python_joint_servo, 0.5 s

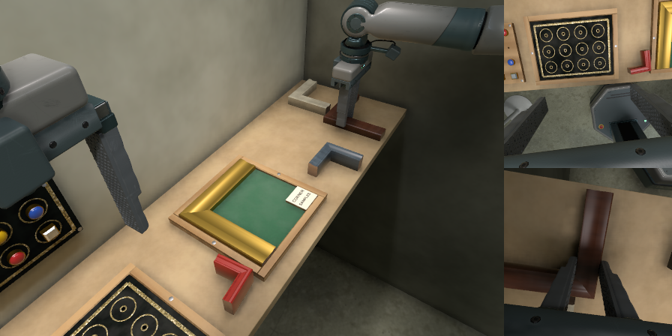R joints 23 41 -20 78 44 -90 10, 567 -498 26, 0 0 -100, 6 100 0, 35. L joints 80 45 -83 112 -96 93 -115, 563 229 301, 0 0 -100, 0 -100 0, 128. Torso joints 945. Base. Camera 342 271 553, 43 -61 -67, -84 -54 -5
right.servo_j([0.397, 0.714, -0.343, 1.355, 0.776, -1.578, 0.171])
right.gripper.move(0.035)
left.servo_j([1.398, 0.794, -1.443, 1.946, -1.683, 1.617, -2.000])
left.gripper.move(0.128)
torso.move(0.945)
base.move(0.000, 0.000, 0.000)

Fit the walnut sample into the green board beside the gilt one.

right.servo_j([0.398, 0.716, -0.342, 1.353, 0.778, -1.579, 0.169])
right.gripper.move(0.000)
